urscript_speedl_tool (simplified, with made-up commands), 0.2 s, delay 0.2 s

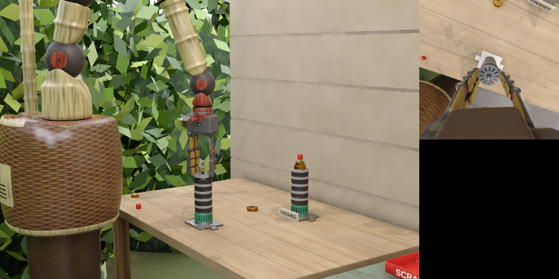R -26 397 1938, -1 100 0, 82 1 -57, 53. Base. Camera 581, 0 15 99, 100 1 0

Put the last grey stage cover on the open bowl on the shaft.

speedl(in_tool([0.000, 0.000, 0.000, 0.00, 0.00, 0.00]), a=5)
rq_move(126)
set_base([0.000, 0.000, 0.00])
